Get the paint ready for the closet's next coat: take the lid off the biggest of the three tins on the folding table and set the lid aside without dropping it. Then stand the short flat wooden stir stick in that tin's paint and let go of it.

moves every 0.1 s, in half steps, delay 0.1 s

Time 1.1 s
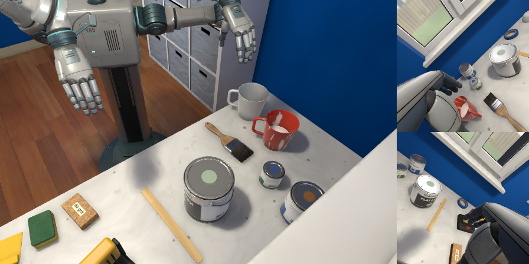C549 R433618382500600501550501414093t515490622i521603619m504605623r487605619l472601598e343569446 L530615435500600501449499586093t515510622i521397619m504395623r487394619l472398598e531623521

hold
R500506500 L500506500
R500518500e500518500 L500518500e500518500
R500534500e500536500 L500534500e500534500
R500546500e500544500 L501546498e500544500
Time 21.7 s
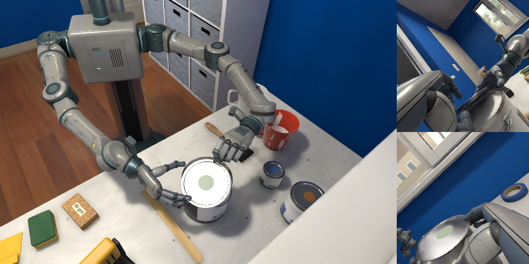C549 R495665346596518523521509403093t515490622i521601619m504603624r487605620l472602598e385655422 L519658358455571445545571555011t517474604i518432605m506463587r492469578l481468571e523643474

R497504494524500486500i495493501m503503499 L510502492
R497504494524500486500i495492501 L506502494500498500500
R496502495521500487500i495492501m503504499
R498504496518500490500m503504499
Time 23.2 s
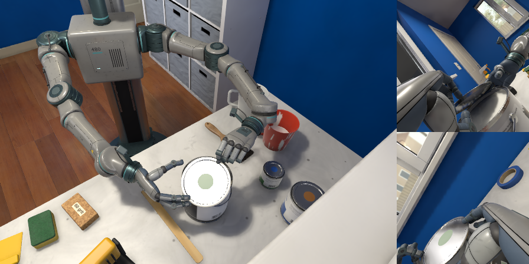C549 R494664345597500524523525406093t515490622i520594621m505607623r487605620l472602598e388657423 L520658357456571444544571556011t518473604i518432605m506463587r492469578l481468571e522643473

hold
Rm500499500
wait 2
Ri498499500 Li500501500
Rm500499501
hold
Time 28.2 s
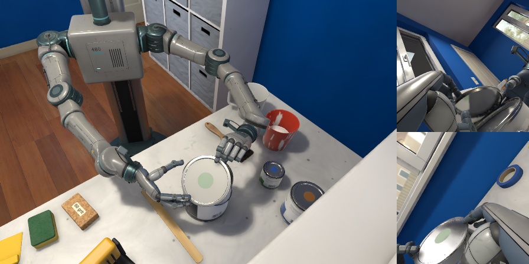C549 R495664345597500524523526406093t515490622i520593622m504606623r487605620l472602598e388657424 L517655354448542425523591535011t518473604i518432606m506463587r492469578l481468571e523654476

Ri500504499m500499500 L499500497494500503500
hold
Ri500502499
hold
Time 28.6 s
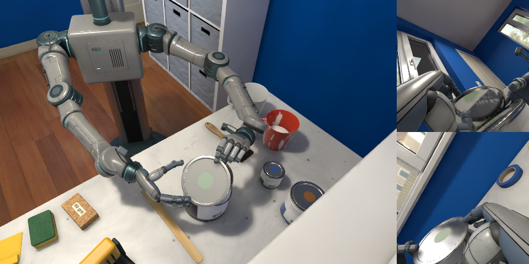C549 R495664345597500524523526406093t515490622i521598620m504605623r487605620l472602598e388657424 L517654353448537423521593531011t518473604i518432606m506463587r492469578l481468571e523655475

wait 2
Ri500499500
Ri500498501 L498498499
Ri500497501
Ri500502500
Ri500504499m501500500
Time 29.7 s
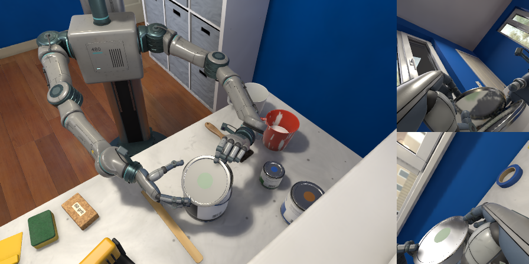C549 R495664345597500524523526406093t515490622i522602619m504605623r487605620l472602598e388657424 L516654353448537423521593531011t518473604i518432606m506463587r492469578l481468571e523655475

hold
hold
Lt499497500i500503499
Lt500495500i501505499
Li501505499
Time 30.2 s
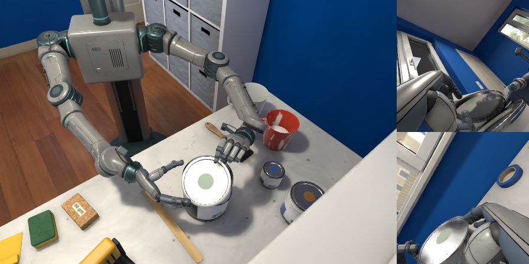C549 R495664345597500524523526406093t515490622i521603619m504605623r487605620l472602598e388657424 L516654353448537423521593531008t517471604i518434605m506463587r492469578l481468571e523655475

Lt500497500i501505499
Lt500498500i501505499
Lt500498500i500505499
Lt500498500i500505499
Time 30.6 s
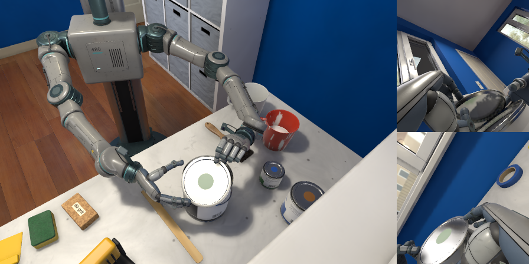C549 R495664345597500524523526406093t515490622i521603619m504605623r487605620l472602598e388657424 L516654353448537423521593531001t518468604i519440604m506463587r492469578l481468571e523655475

Lt500497500i500504499
Ri500499500 Lt500496500i501504499
Ri500498501 Lt500496500i501504499
Ri500497501 Lt500496499i501504499
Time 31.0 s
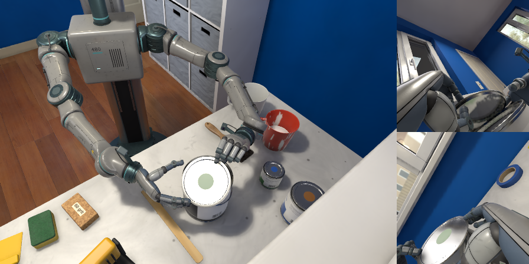C549 R495664345597500524523526406093t515490622i521603619m504605623r487605620l472602598e388657424 L516654353448537423521593531000t517463605i520445603m506463587r492469578l481468571e523655475

Ri500496501 Lt500496499
Ri499496501 Lt500500499i500501499r500500499
Lt501497497i501504497m500501497r500501497l501500498
Ri499497501 Lt501493495i501507495m500502496r500501496l502501496
Lt501491495i501508495m500502496r500501496
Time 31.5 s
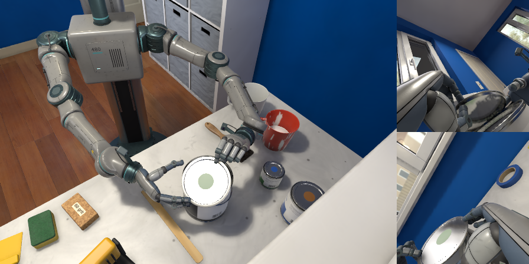C549 R495664345597500524523526406093t515490622i521599620m504605623r487605620l472602598e388657424 L516654353448537423521593531000t518462603i521447602m506464585r492469576l482468569e523655475

Ri499497500 Li501509494m500502496r500501496l502501496
Lt501491495m500502496r500501496l502501496
Lm500501496r500501496l501501496
Ri499497501 Lm500501496r500501496l501501496
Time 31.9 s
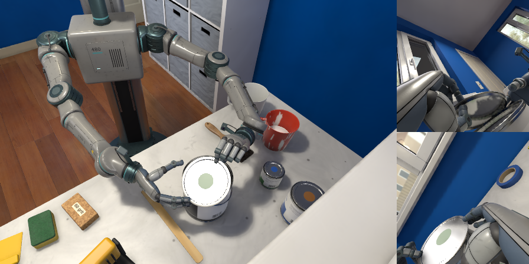C549 R495664345597500524523526406093t515490622i522598620m504605623r487605620l472602598e388657424 L516654353448537423521593531000t518461603i520448602m506467580r492470572l483470563e523655475

Ri498496501 Lm500501496r500501496l501500496
R500502500i498495501 Lm500501496r500501496
R496502500i498495501 L502498501m501501496r500501496
R490500497i498495501 L502496501m501501496r500501496l500500498
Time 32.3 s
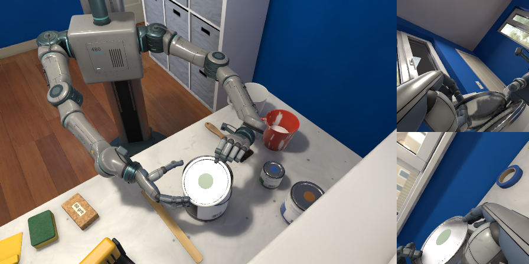C549 R494664344597500524523525406093t515490622i521596621m504605623r487605620l472602598e387657423 L516654353448537423521593531000t518461604i520448602m507468575r492472568l484470559e523655475

R485500494 L500494500
R477500489i498497501 L500488500m500500497r500500497l500499499
R472500488 L500484500
R470500487i500503500 L499480502
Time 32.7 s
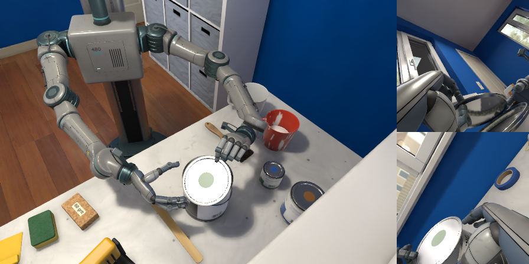C549 R490664343597500524523526406093t515490622i519592622m505605623r487605620l472602598e383658422 L517652353448537423521593531000t517461603i520448602m507468571r492472565l483469557e523654475

R470500487i501509498 L499478502i501508495m500499498r499499498
R478498490i502510497 L502484501
Ri501508498
Ri501504499
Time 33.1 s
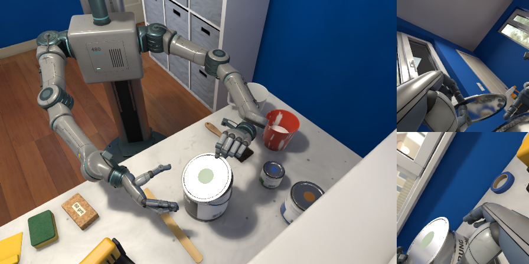C549 R485664341597500524523526406093t515490622i521602620m505605623r487605620l472602598e380658421 L516649353448537423521593531000t517461604i520448602m507467570r492471565l483469557e523653476

L500500500
hold
R487496502 L494498506500502500500
R474490505 L488498516501506498500
R446482513 L477496535504512498500
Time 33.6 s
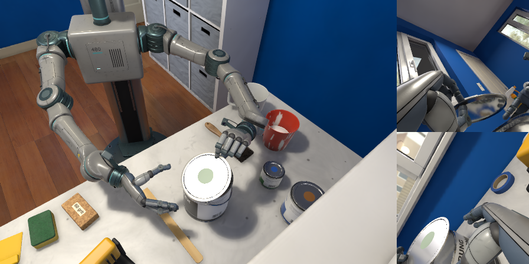C549 R484664341597500524523526406093t515490622i521603619m505605623r487605620l472602598e375658419 L516649354447537424521593531000t517461604i520448602m507467570r492471565l483469557e524652477

R422472522e378486482 L467492553505518496500
R407468529 L458490564506520494500
R402470533 L453490568507522492500
R403472538 L455492569507524492500
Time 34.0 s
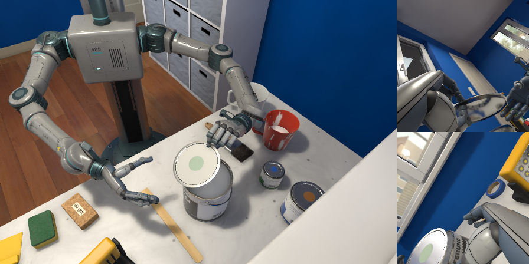C549 R467658346597500524523526406093t515490622i521603619m505605623r487605620l472602598e349655417 L508647366439542433529591531000t517461604i520448602m507467570r492471565l483469557e528650487

R406476542 L455490569506526494500
R408478546 L455492569506524494500
R407480548 L452492569507524492500
R407478548e406484547 L455500564506524494500
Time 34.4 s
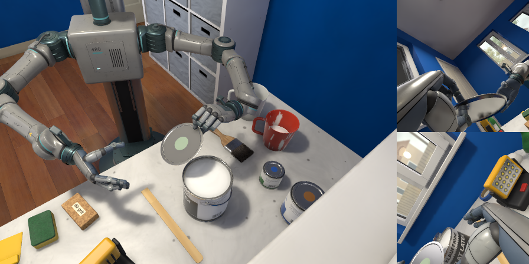C549 R447654355597500523523526406093t515490622i521603619m505605623r487605620l472602598e326651424 L498646382431548446539588529000t517461604i520448602m507467570r492471565l483469557e531647497

R410478547 L463512555506520494500
R411480545 L476538537505514496500
R416480544 L486564520503508499500
R429484535 L493586508
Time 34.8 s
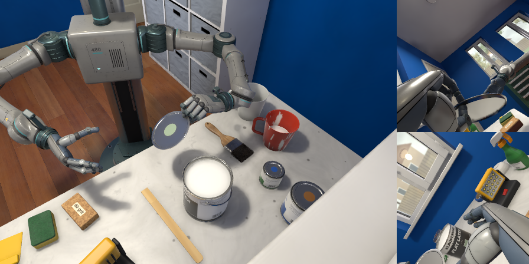C549 R427649365597500523523526406093t515490622i521603619m505605623r487605620l472602598e308649436 L491651392427553456545585527000t517461604i520448602m507467570r492471565l483469557e532648501

R451488525 L499592502500502500500
R474494513 L501596498
R491498504 L501596498e495526488
L500592500e495530485
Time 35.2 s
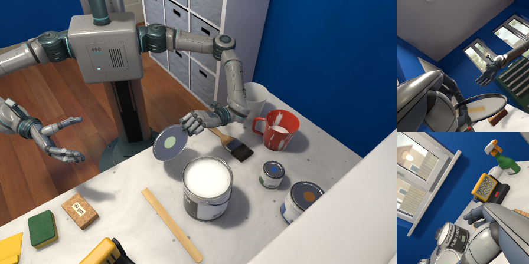C549 R418647370597500524523526406093t515490622i521603619m505605623r487605620l472602598e303649441 L490671393426552457545585527000t517461604i520448602m507467570r492471565l483469557e531652499

L500580500501500498500
L500562500
L500544500
L500530500
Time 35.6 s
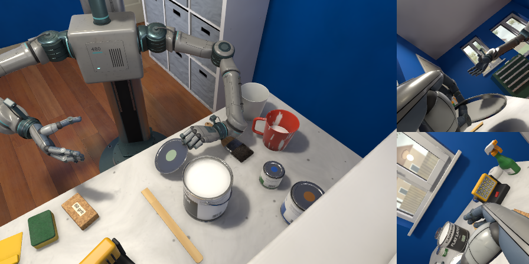C549 R418647370597500524523526406093t515490622i521603619m505605623r487605620l472602598e303649441 L490686393427553457545585527000t517461604i520448602m507467570r492471565l483469557e530657496

L500518500
L500508500
hold
L500500500
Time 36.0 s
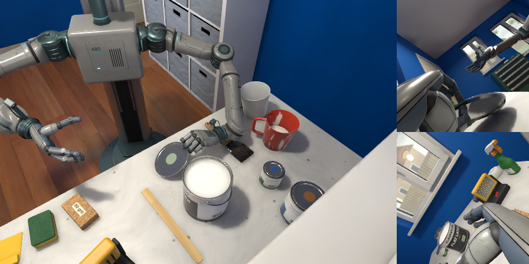C549 R418647370597500524523526406093t515490622i521603619m505605623r487605620l472602598e303649441 L490690393427553457545585527000t517461604i520448602m507467570r492471565l483469557e530657496

hold
hold
Lt502490495r500500498l501500500
Lt502492495i501507495
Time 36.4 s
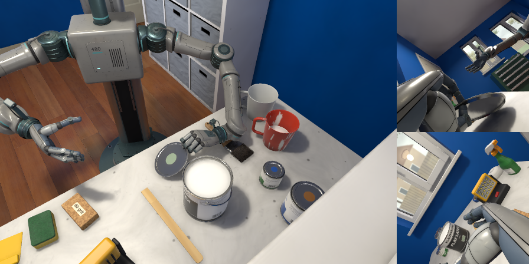C549 R418647370597500524523526406093t515490622i521603619m505605623r487605620l472602598e303649441 L490690393427553457545585527000t517461604i520448602m507467570r492471565l483469557e530657496

Lt501497498i500503498r500500499l501500500
L500502500501502498500t500501500i500499500r500500501l500500501
L502506501503502495500t500503501i500497501
L500508500505502491500t500505500i500496501
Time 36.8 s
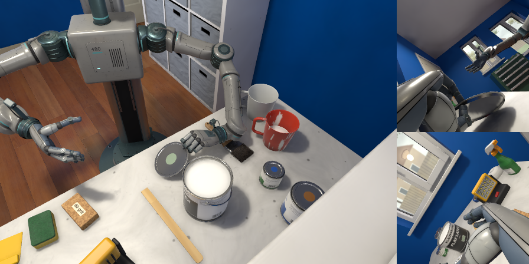C549 R418647370597500524523526406093t515490622i521603619m505605623r487605620l472602598e303649441 L490690393427554458546584527000t517462604i520447602m507467570r492472565l483469557e530657496

L500510500508500486500t499513499i498484503m500499507r500500503l500500505
L498512499510500478500t498516501i497480502m499499511r500500505
L498514499514500471500t499514503i498485502m499498511r499498508l500499509
L499512497518500469500t500507501i499493500m499497510r499498507l500499505
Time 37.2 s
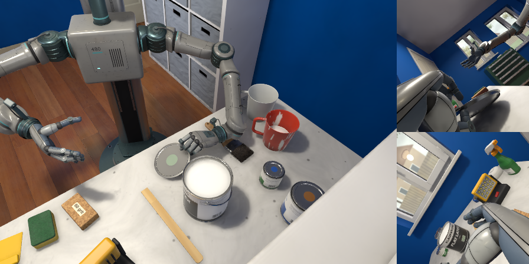C549 R418647370597500524523526406093t515490622i521603619m505605623r487605620l472602598e303649441 L490693393434565463557576532013t516476605i518430605m507467578r492472569l483469561e530655496

L497514498518500469500i499499500
L497516498517500471500m500498505r500499503l500499502
L497518498517500471500r500499503l500499502
L495518497518500469500l500499505
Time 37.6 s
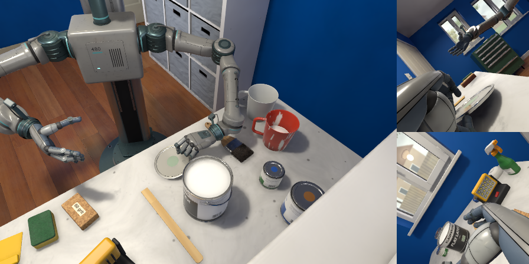C549 R418647370597500524523526406093t515490622i521603619m505605623r487605620l472602598e303649441 L490697393451583473572556541020t517480605i517427605m506464586r491469576l482468566e530651495

L499516497517498471500
L504514500512498475500l500500503
L512510507509500484500
L518506513
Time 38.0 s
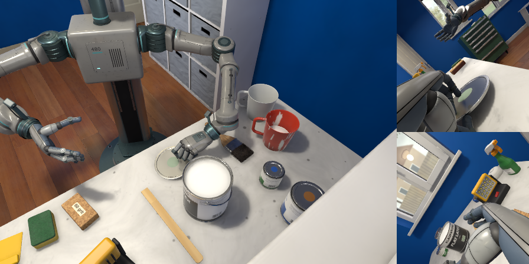C549 R418647370597500524523526406093t515490622i521603619m505605623r487605620l472602598e303649441 L491701393469593482581536546020t517480605i517427605m506464587r491469578l482468570e530648493

L524496514501500498500
L522486513t500499500
L519466511t500498499
L516450509t500498499
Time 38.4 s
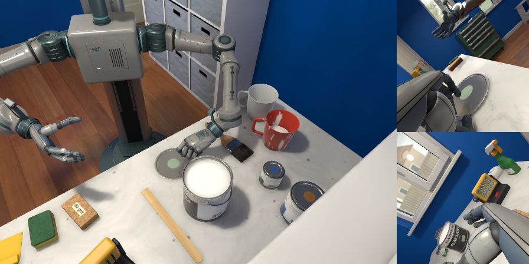C549 R418647370597500524523526406093t515490622i521603619m505605623r487605620l472602598e303649441 L496700396470594483581534547020t517480605i517427605m506464587r491469578l482468570e531647497

L512448507
L509460505
L505478503
hold
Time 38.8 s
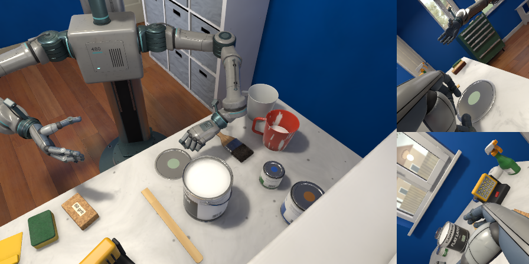C549 R418647370597500524523526406093t515490622i521603619m505605623r487605620l472602598e303649441 L498690398470594483582534547018t517478605i517427605m506464587r491469578l482468570e531645499

L500500500
hold
Lt500503501i500496500
L499500497498498496500t498512509i498487510
L498500492495496493500t498516516i498484516
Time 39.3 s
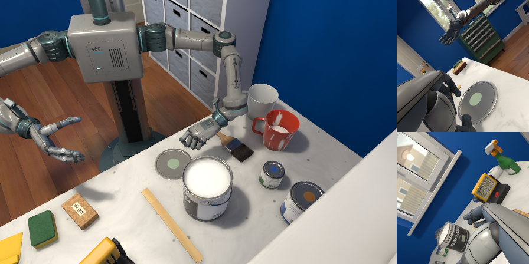C549 R418647370597500524523526406093t515490622i521603619m505605623r487605620l472602598e303649441 L498689397471594483582534547024t516481607i516422608m506464587r491469578l482468570e531645499

L496500484492492486500t499515515i499489515
L493500477489488480500t501508508
L490498473486484476500t502504503i501497501
L489498471485484475500i500498500
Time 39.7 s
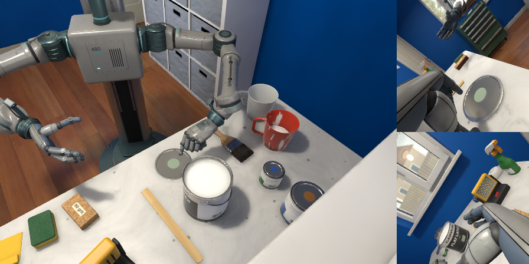C549 R418647370597500524523526406093t515490622i521603619m505605623r487605620l472602598e303649441 L498690393486596474582526552044t516496622i515410622m506463587r491469578l482468570e531644500

L488498472483484474500e501500505
L485498475484484472500t498500500e501502503
L481496477484484472500
L479494476483484474500
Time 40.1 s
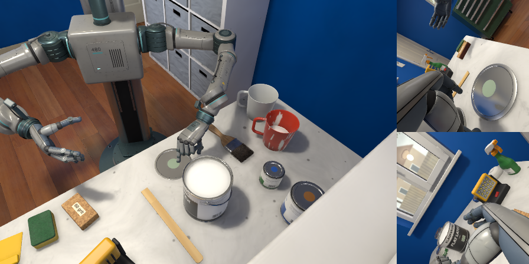C549 R418647370597500524523526406093t515490622i521603619m505605623r487605620l472602598e303649441 L495689387509592463579516559046t516497622i515409622m506463587r491469578l482468570e531644500

L480496474483484474500
L483500474484484472500
L486502473484484472500
L487502471484484472500
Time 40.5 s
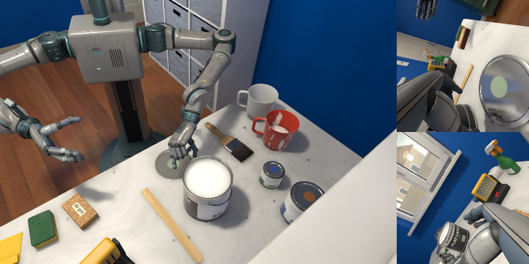C549 R418647370597500524523526406093t515490622i521603619m505605623r487605620l472602598e303649441 L492689381531583455574508566046t515497622i515409622m506463587r491469578l482468570e531642496

L490504469483484474500
L492506465483484474500
L498506464484482472500
L502506462484482472500
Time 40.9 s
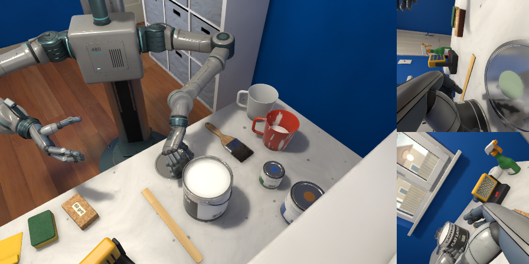C549 R418647370597500524523526406093t515490622i521603619m505605623r487605620l472602598e303649441 L491690373552569451567503574046t515497622i515409622m506463587r491469578l482468570e528642487

L504506461483484474500
L503506463485486475500
L503506471488488481500
L502504480492492486500
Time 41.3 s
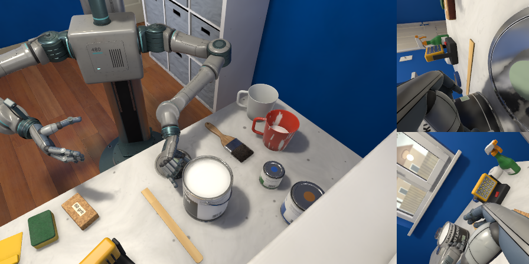C549 R418647370597500524523526406093t515490622i521603619m505605623r487605620l472602598e303649441 L493690366569553450558500581046t515497622i515409622m506463587r491469578l482468570e524644477

L502502489495496493500
hold
hold
hold
